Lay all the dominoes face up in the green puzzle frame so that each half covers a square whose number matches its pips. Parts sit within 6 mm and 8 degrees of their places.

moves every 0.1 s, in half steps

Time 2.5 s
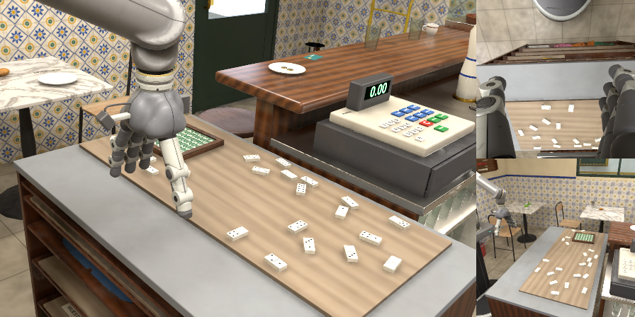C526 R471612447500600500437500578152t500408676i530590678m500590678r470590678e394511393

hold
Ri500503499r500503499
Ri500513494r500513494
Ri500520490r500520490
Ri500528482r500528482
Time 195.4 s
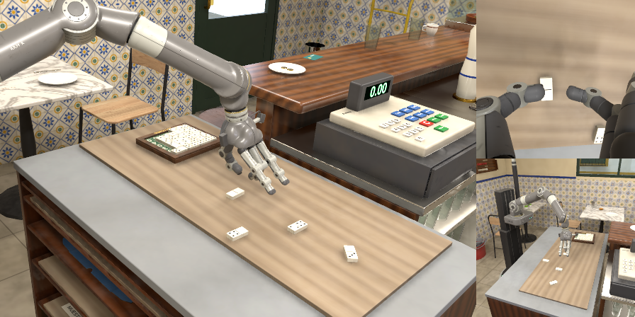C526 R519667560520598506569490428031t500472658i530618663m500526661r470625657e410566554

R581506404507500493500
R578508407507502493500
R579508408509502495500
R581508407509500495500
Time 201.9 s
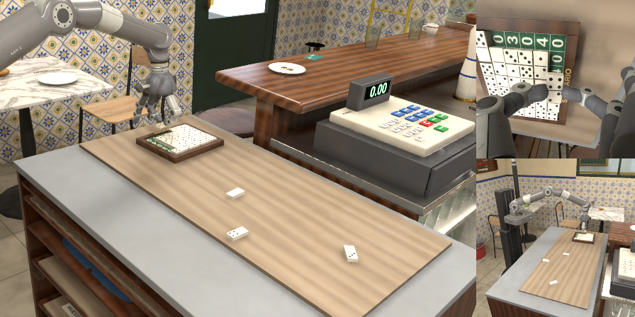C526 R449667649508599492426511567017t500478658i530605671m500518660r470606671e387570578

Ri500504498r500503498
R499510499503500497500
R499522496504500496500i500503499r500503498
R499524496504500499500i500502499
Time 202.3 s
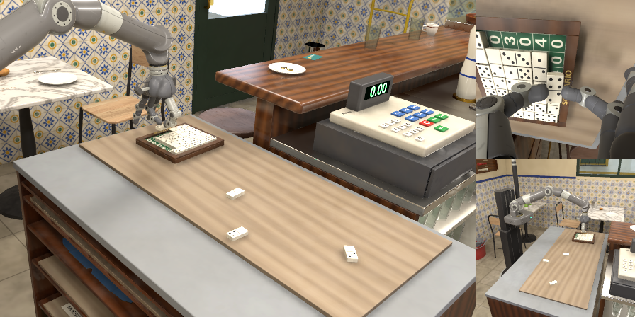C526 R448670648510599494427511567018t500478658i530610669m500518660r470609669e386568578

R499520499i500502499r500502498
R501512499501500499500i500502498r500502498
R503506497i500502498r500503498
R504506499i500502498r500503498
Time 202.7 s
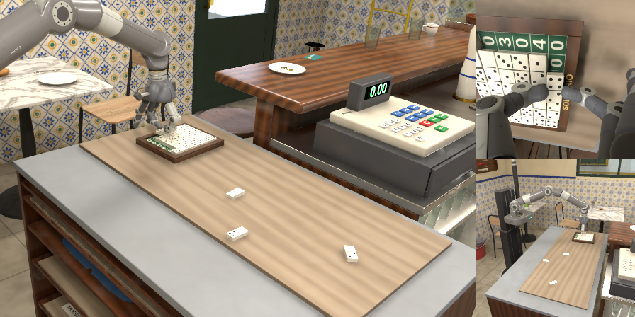C526 R449673648510599495427511567018t500478658i530611667m500518660r470611667e386568578

R504512502m500498499
R503510503t500501500i500500501m500499500r500499500
R501504501t500499500i500499501m500501500r500498501
Rt500498500m500502500
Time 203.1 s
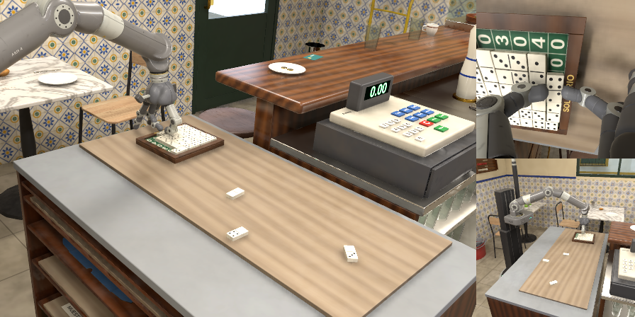C526 R449675648510599495427511567018t500478658i530613666m500518660r470612667e387570578

Rt500496500i500498501m500503500
Rt500498500i500505496m500504500r500505497
Ri500509493r500509494
R500498500i500510492r500510492
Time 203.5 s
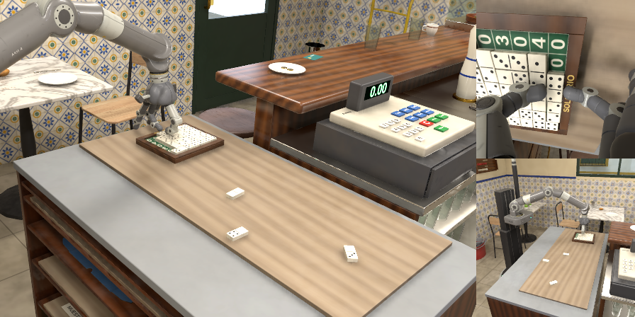C526 R449675648510599495427511567023t500475658i530614666m500522660r470614665e387570578

R500490500i500508493r500507494
R501478499t500498500i500505496m500502500r500505496
R514470482502510496500t500497500i500503497m500503500r500504497
R532468461505526493500i500502498m500503500
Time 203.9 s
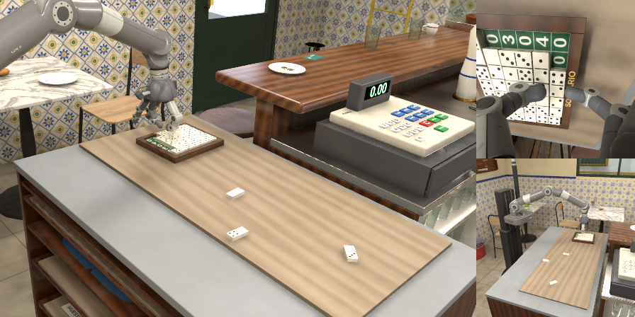C526 R450672648511599495427511568026t500475658i530623658m500523660r470624658e387567577

R555474435510542491500i500501499
R576484414515554484500
R582492403518560484500
R581494402521562484500e501458467
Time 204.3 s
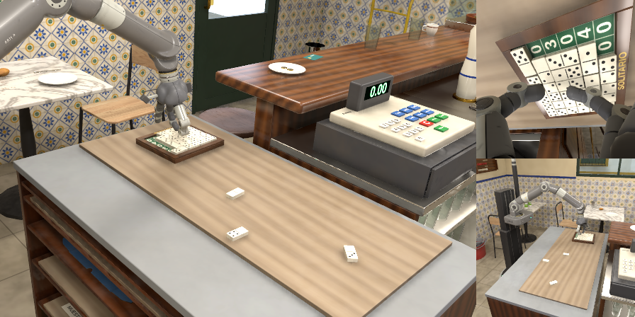C526 R466667630520598500462508592030t500472658i530625657m500526660r470625657e387555569

R584496402522562486500e502468472
R581496404522560486500
R582496403525558486500
R582498403528558486500
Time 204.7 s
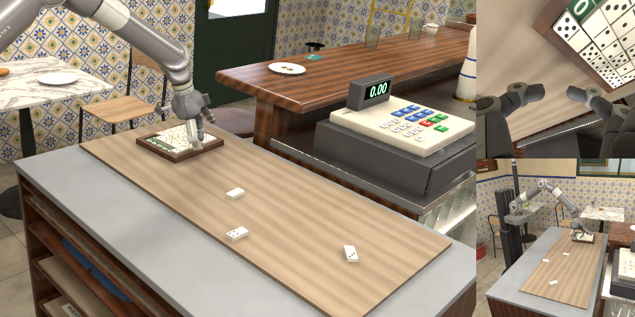C526 R485666608532595505509491599030t500472658i530625657m500526660r470625657e389549562

R582498403529558488500
R582498403530556489500
R582496403533556489500
R582496403535556491500
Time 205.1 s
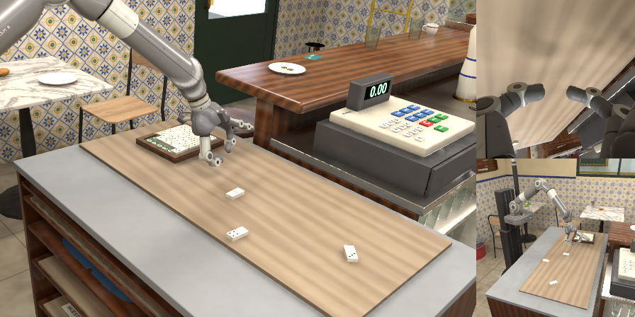C526 R501665589542590510545470584030t500472658i530625657m500526660r470625657e396548553

R581498404536554492500
R581498404539552492500
R581498402539552492500
R581498402542550493500
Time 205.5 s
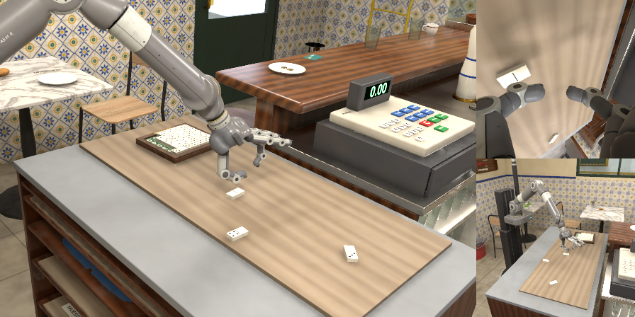C526 R522665564554583515573445540030t500472658i530625657m500526660r470625657e407549539

R581502404543548494500
R582502403546548494500
R581502407546546494500
R579502408547544496500
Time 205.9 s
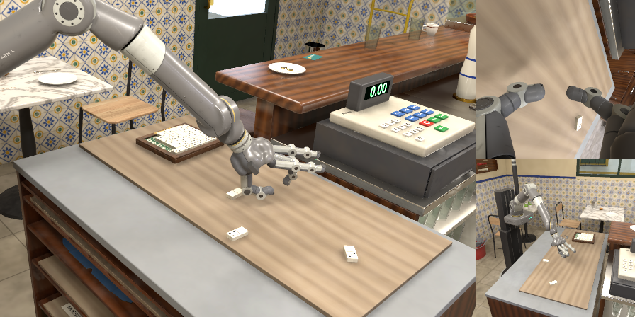C526 R541665543563575519577437490030t500472658i530625657m500526660r470625657e419554517

R579504408548542497500
R581504404550542496500
R584504405553540496500e532570400
R584504405554538498500e529580418
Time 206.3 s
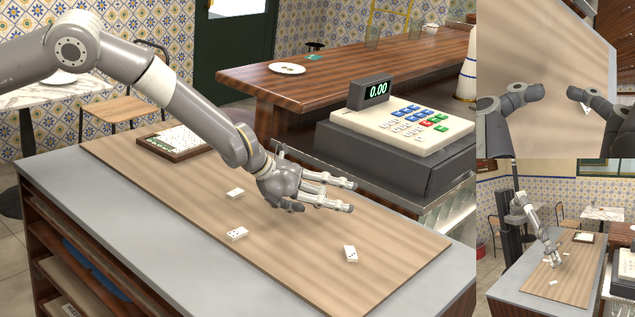C526 R556666524571567523567447449030t500472658i530625657m500526660r470625657e427567496

R584506407555538499500e527590434
R584508405557536498500e526600453
R570508419548530497500e523596472
R553508442536522498500
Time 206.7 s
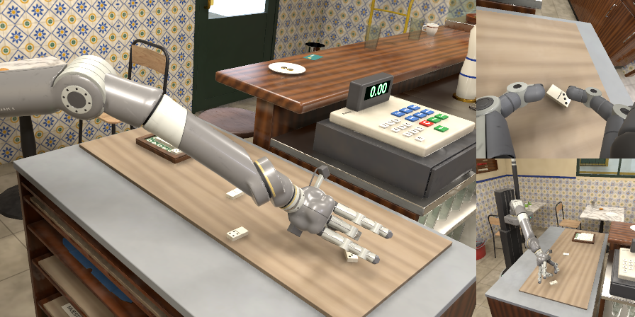C526 R576668500578556527545479413030t500472658i530625657m500526660r470625657e433586487

R532506469521512497500
R513502494
hold
hold
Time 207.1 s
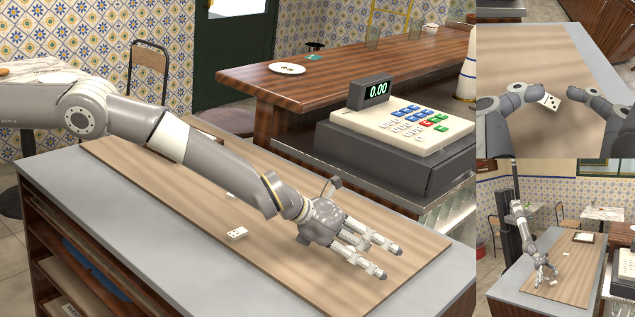C526 R580668496580553528540488409030t500472658i530625657m500526660r470625657e434594486

hold
R500500500
R502502496
R508508488
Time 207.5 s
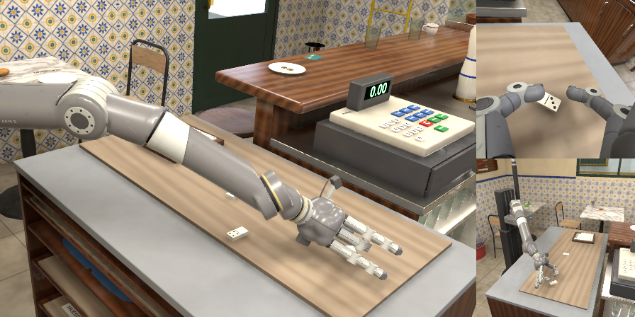C526 R580668496580552528540487409030t500472658i530625657m500526660r470625657e434594486

R510516481
R511522482
R508524485
R505526493
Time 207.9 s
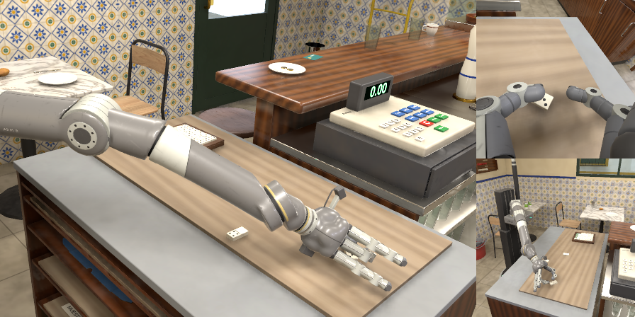C526 R582673492580553528540487409030t500472658i530625657m500526660r470625657e435604486

R501524499
R500518500
R496510501499500501500
R483504502494502508500
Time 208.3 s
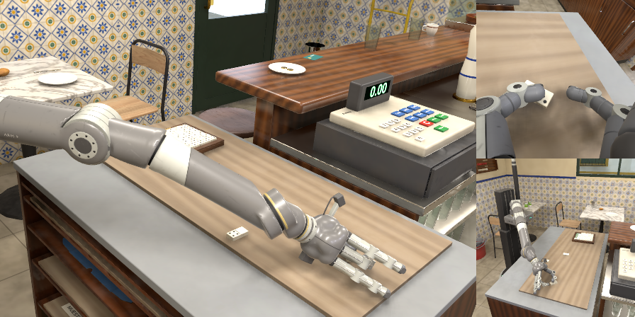C526 R582677492580553528540487409030t500472658i530625657m500526660r470625657e435607486

R466504504489502515500t500499500
R446504505483504523500
R433504503480504529500
R430504503481506533500
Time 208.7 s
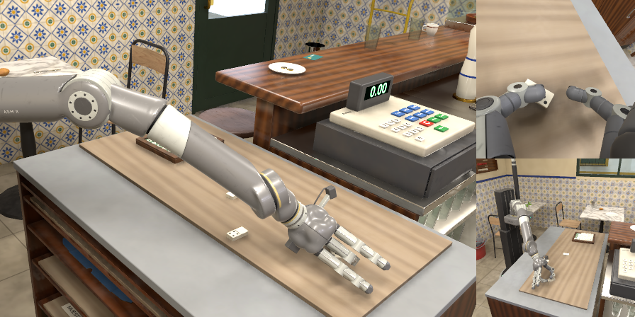C526 R572677493572567520540484410030t500473657i530625657m500526660r470625657e434589492

R431504500482506534500t500498502
R432504502482506534500t500497502
R432504502484506536500
R430504503484506536500
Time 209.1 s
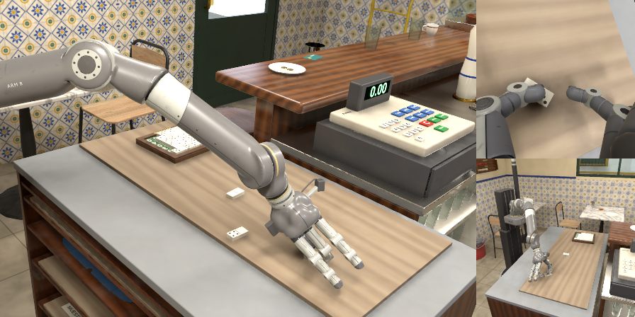C526 R556677493553584508540483410030t500473657i530625657m500526660r470625657e432579508

R430504503482506534500t500497502
R430504503482506534500
R436504503484506533500
R450504501487506528500
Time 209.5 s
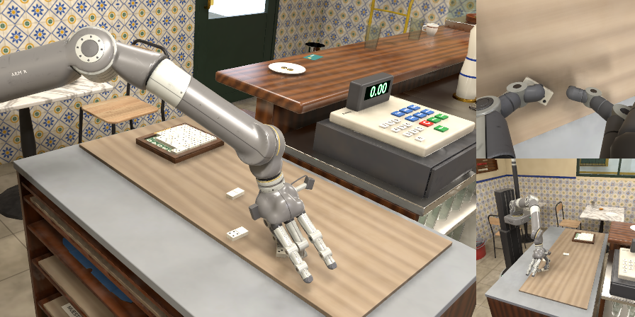C526 R541677493532595496540483410031t500472657i530625657m500526660r470625657e430577519

R465504499490504519500t500497503
R482504500t500497502
R493504501498500504500
hold
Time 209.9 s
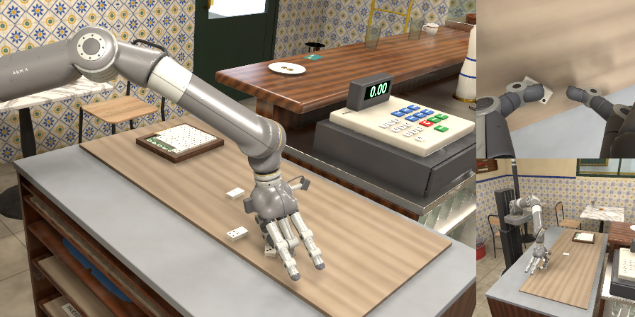C526 R536677493523597492540483410031t500471658i530625657m500526660r470625657e429577521

R500504500
R500500500
R500490500
R500480503499494501500t500499501
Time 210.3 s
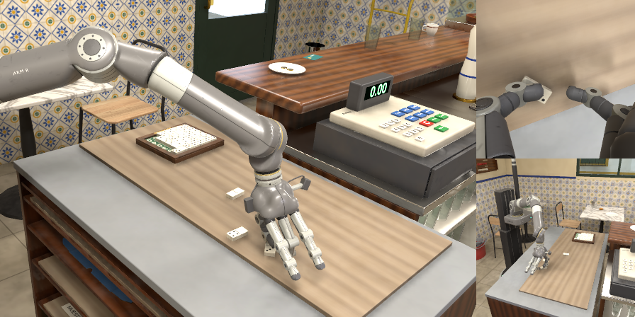C526 R536677493523597492540483410032t500470659i530625657m500526660r470625657e429577521

R497478505497476505500t500501500
R494484508494452511500t500502499
R492490512492428515500
R490490516492412518500
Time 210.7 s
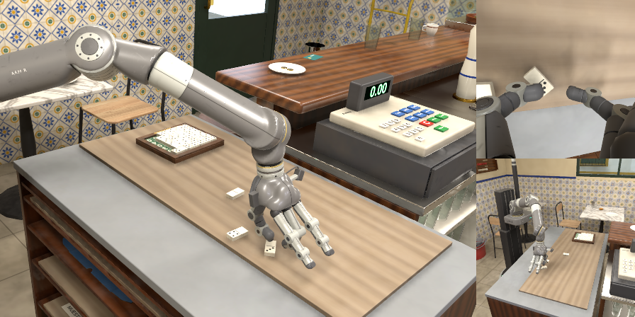C526 R535673495518598494570483431032t500471659i530625657m500526660r470625657e430576518

R489488515493408517500t500501499
R488490513495412515500
R489494512498428513500
R495498510499448508500
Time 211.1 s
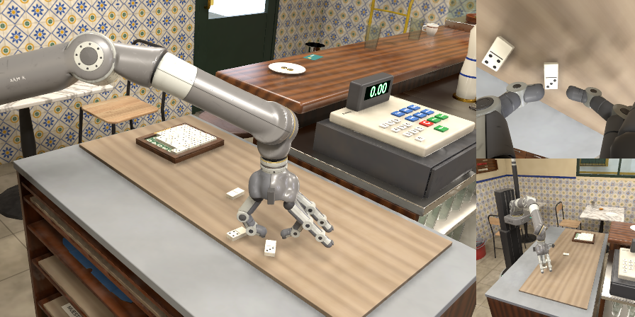C526 R532671498510600499598490483031t500472658i530625657m500526660r470625657e431578512

R498498504501474504500
hold
hold
hold
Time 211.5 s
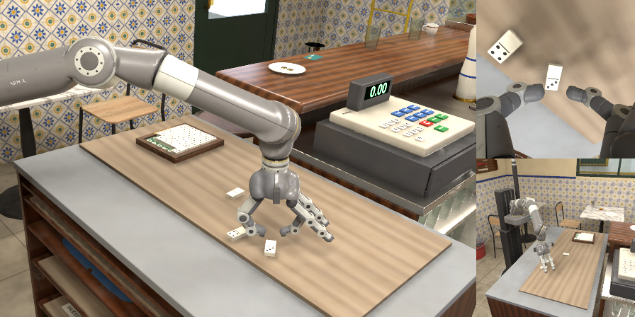C526 R532671499507600500600493500031t500472658i530625657m500526660r470625657e431579510

R500510500500510500500
R499518501500518500500
R497522503500518500500
R499524501500514500500
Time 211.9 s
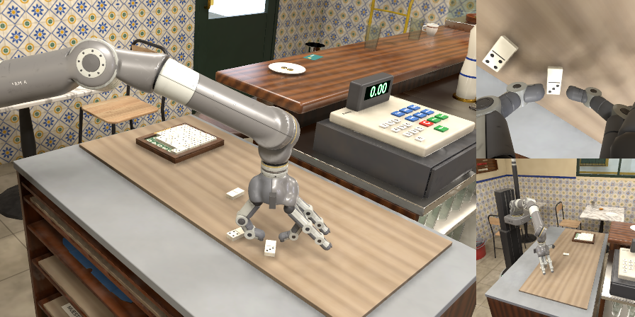C526 R532674499507600500599493490031t500472658i530625657m500526660r470625657e432580511

R500526500500508500500
R500526500t500504500m500495500
R500520500t500507500m500493500
R500512500t500502499i500498502m500497498r500499501
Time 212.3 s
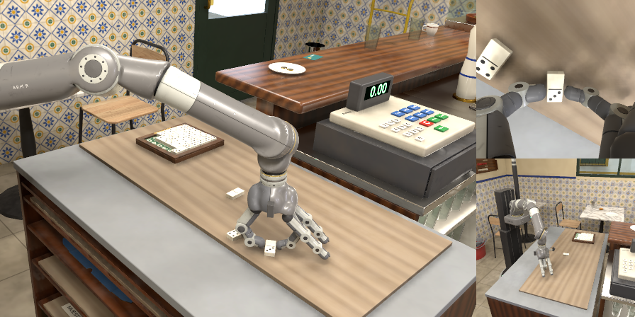C526 R531679499507600499599493487025t500474658i530625657m500523660r470625657e433583511

Rt500501500i500500501m500497500r500500499
Rt500503500m500495500
Rt500503500m500496501r500501499
Rt500504500m500499500
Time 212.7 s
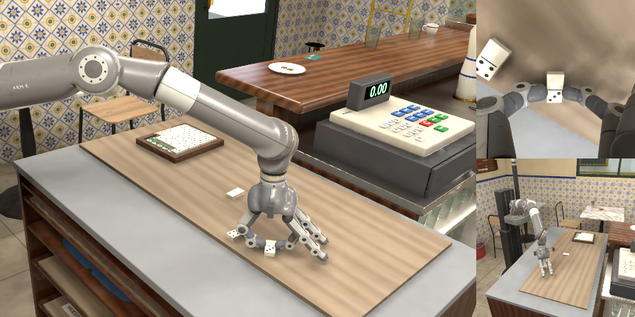C526 R532680499507600500599493487019t500476658i530623659m500519661r470621660e433583511

Rt500500499m500498498r500503497
Rt500502498i500498501m500495497r500499501
Ri500495504r500495504
R499490501t500503498i500494505m500495498r500494505
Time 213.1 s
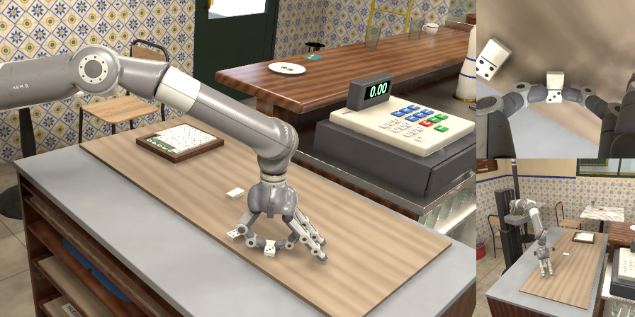C526 R531680499507600500599493487018t500477657i530616664m500518659r470619662e433583511

R497476505500502500500i500496503m500496499r500494505
R486464523500512500500i500498502r500494504
R469460546503524500500t500502499r500496503e476446548
R451468578503540500500e463434570
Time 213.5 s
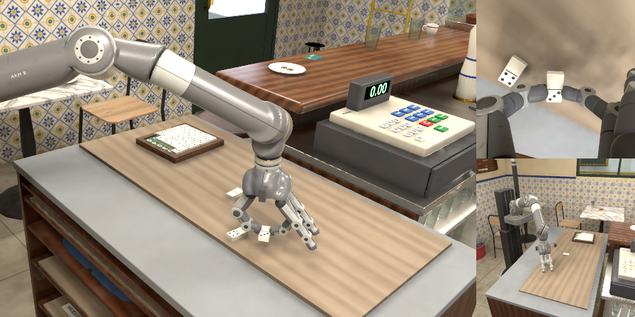C526 R527672506507600500596493473018t500477657i530612667m500518660r470613667e429575517

R436482600504552502500r500497502e454432581
R430490608506554500500r500498501e451440583
R431490606506554500500r500499500
R431490606507556502500r500499501
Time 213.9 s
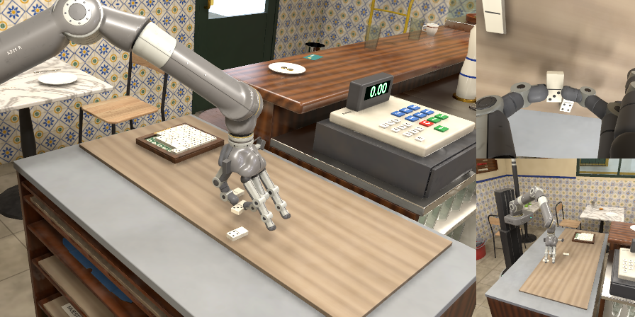C526 R512670531508600502576495435018t500477658i530613667m500518660r470610668e418561535

R433490608507556502500r500497502
R431490606505554503500
R430490608505554503500r500501499
R431490609505554503500r500501499
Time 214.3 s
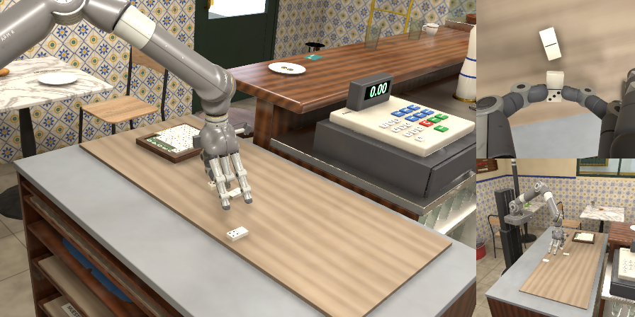C526 R496667555508600503542500409018t500477658i530613667m500518660r470609669e404554551

R433492608507554502500r500500499
R433494608508556503500
R431494606507556505500r500497502e434504564
R431496606505554503500
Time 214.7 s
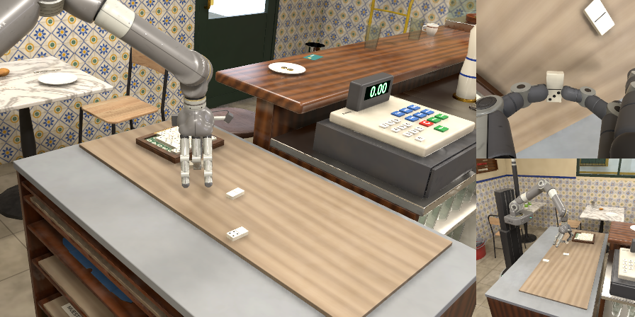C526 R483666576507600505505505400018t500477658i530613667m500518660r470607670e389553565

R433500608505554503500
R433500608507554505500
R433500608507554505500
R430502608507556505500
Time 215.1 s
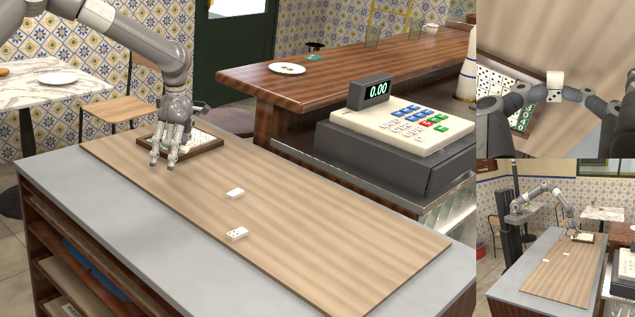C526 R465666603507599507458509410018t500477658i530613667m500518660r470606671e374556577

R433502605507554505500
R448506583505542503500
R464508559504530502500
R483504529503516500500
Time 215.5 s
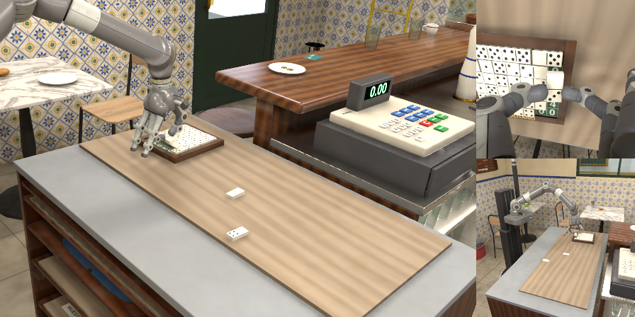C526 R455667620508599508433511426018t500477658i530613667m500518660r470606671e363561585

hold
R500500497
hold
R500500500
hold
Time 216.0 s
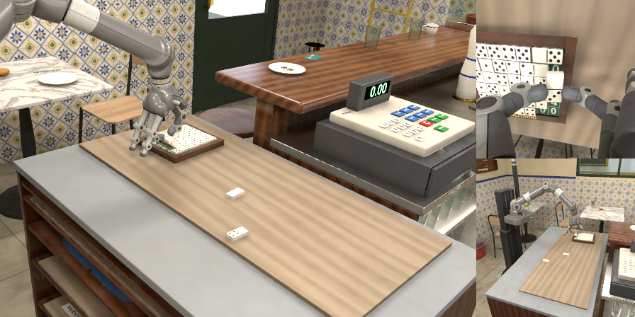C526 R454667620508599509433512427018t500477658i530613667m500518660r470606671e362562585

R500508500t500501500m500497499r500500499
R500520500499500501500i500501499r500502498
R499526501i500502498r500504498
R499522501m500498499r500505497
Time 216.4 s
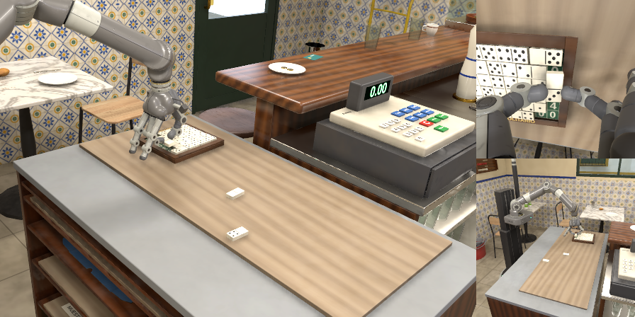C526 R454671621507599508433511427018t500477658i530613666m500518660r470607670e363564586

R500514500i500500499r500504497
R504506502i500499501r500503498
R505506503499500499500i500499501m500499499r500504498
R504508499r500503498
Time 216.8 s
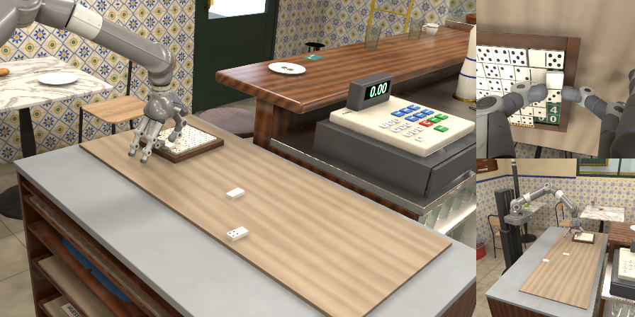C526 R455673621508599507433511427018t500477658i530614666m500518660r470613667e364565587

R503508497t500501500i500500499m500499500r500499500
R503506497t500499500i500500499m500499500r500500499
Rt500498500m500501500r500501499
Rt500497500i500501500m500503500
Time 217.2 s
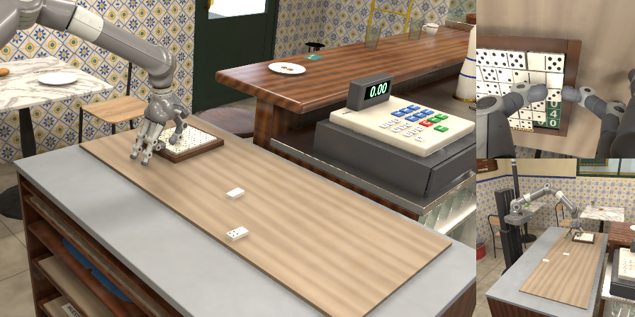C526 R455675621508599507433511427018t500476658i530613666m500518660r470608670e364566587

Rt500498500i500503499m500505500r500505496
Rt500499500i500506496r500508495
Ri500507494r500514489
R500492500t500501500i500507494r500515488
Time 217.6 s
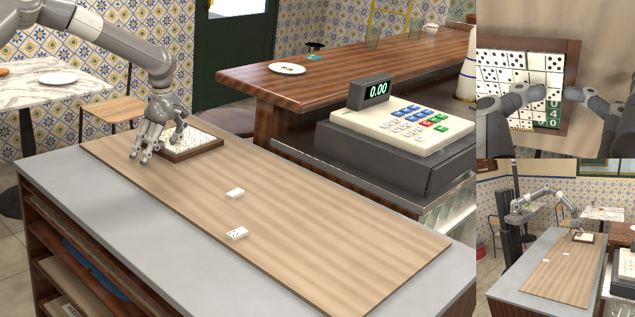C526 R455675621508599507433511427024t500475658i530617663m500522660r470611668e364566587

R500480500i500506495
R507476486500494500500t500497500m500504500
R518480466500486500500i500502498r500503498
R534486435497476500500
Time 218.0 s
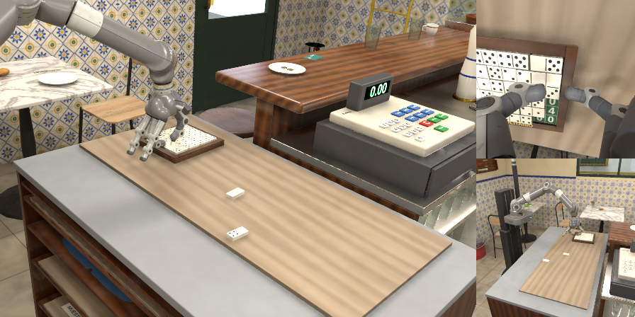C526 R457670617508599508437511423028t500473658i530624658m500525660r470624658e365563585

R548486409494466500500
R555488396493462498500e549474465
R556488391493460498500e550478463
R555490393492458499500r500502498
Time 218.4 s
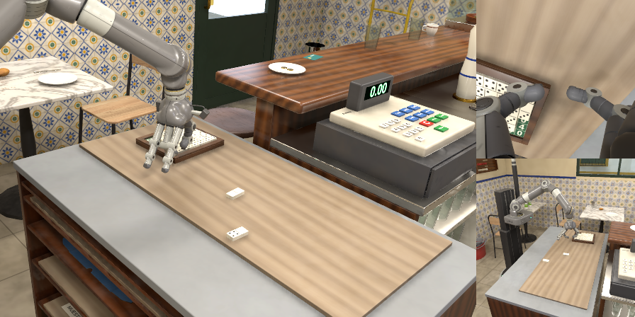C526 R469668595507600505462507408031t500472658i530625657m500526660r470623658e376556577

R555492393493460501500
R556494391494460500500
R556494391494460500500
R556496394493460501500
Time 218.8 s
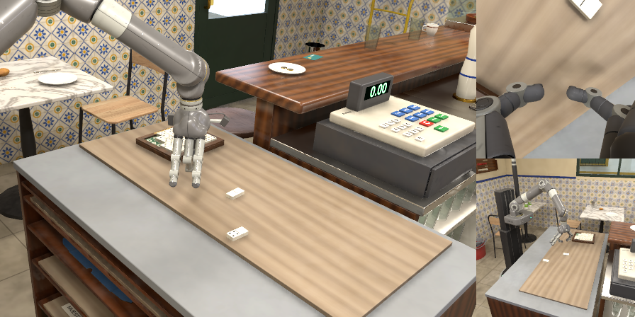C526 R480667574506600503489503401032t500471658i530625657m500526660r470623659e389553565

R556500394493460501500
R556502394494460500500
R556504391494458500500
R558504393494458500500
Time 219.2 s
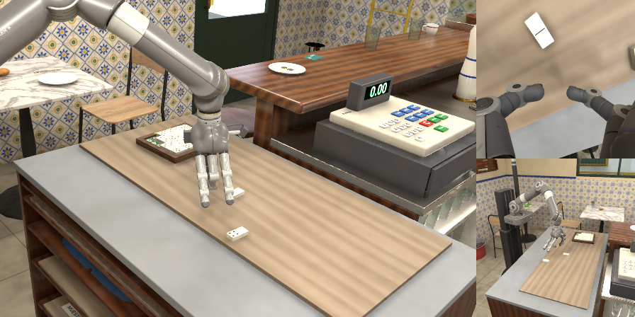C526 R492666550505600500521499402032t500471658i530625657m500526660r470623659e402553553

R556508394493460501500
R556510394493460501500
R555510393494460502500
R547510405496466501500
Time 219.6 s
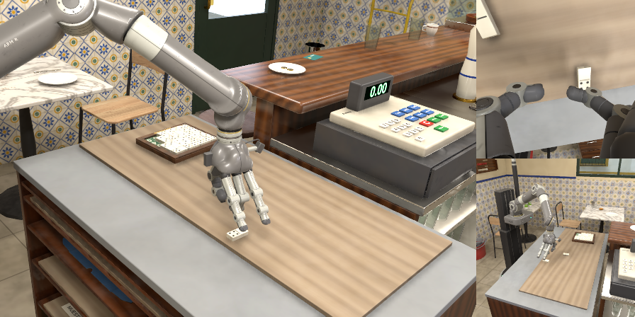C526 R506669523504600496554494416032t500471658i530625657m500526660r470623659e415558538

R536512428497474500500
R522510459497482500500
R510504484
hold
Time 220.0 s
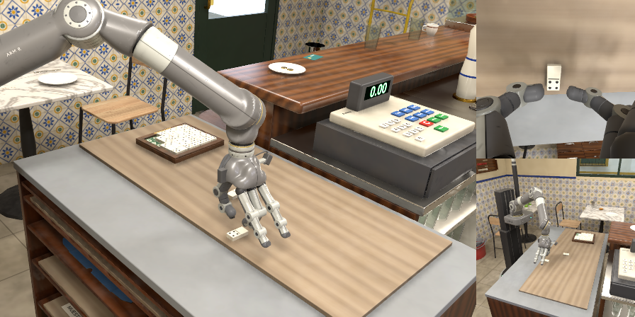C526 R512671512504600495566494425032t500471658i530625657m500526660r470623659e420562531

hold
hold
R500520500
R499538501
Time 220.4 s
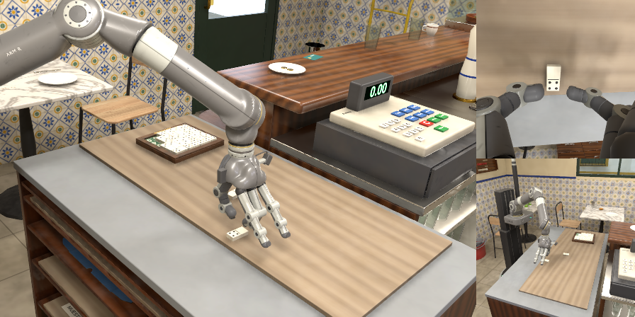C526 R512672512505600495566493425032t500471658i530625657m500526660r470623659e420563532

R499540501
R500530500t500504500m500496500r500502498
R500518500t500508500m500492500
R500510500t500502499i500498502m500497499r500501499
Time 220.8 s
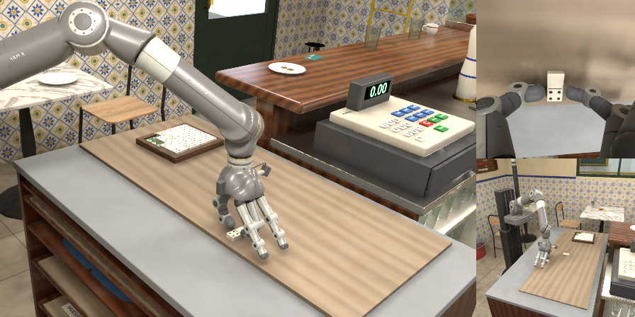C526 R512679512504600495566493425029t500473658i530625657m500525660r470623659e422566532

Rt500502500i500501500m500498500r500502498
R499502499t500502500m500495500
Rm500496500
R500500500t500504500m500495500
